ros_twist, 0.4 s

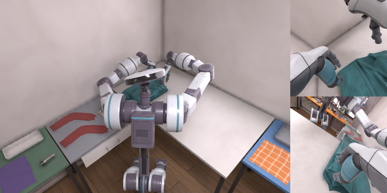R 757 -118 106, -3 1 -100, -74 67 3, 36, tips 22 30 153, 29 87 155, 6 86 154. L 896 25 103, -5 5 -100, -73 67 8, 36, tips 21 -30 153, 30 -86 155, 6 -86 155. Base. Camera -788 -133 1292, 74 11 -66, 9 -99 -5

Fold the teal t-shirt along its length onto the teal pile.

right_twist: {linear: {x: -0.028, y: 0.013, z: -0.044}, angular: {x: 0.08, y: 0.07, z: 0.00}}
right_gripper: {position: 0.036}
right_thumb: {thumb_x: 0.000, thumb_y: 0.000, thumb_z: 0.000}
right_index: {index_x: 0.000, index_y: 0.000, index_z: 0.000}
right_middle: {middle_x: 0.000, middle_y: 0.000, middle_z: 0.000}
left_twist: {linear: {x: 0.015, y: -0.004, z: -0.044}, angular: {x: 0.02, y: 0.00, z: 0.00}}
left_gripper: {position: 0.035}
left_thumb: {thumb_x: 0.000, thumb_y: 0.000, thumb_z: 0.000}
left_index: {index_x: 0.000, index_y: 0.000, index_z: 0.000}
left_middle: {middle_x: 0.000, middle_y: 0.000, middle_z: 0.000}
cmd_vel: {linear: {x: 0.000, y: 0.000}, angular: {z: 0.000}}
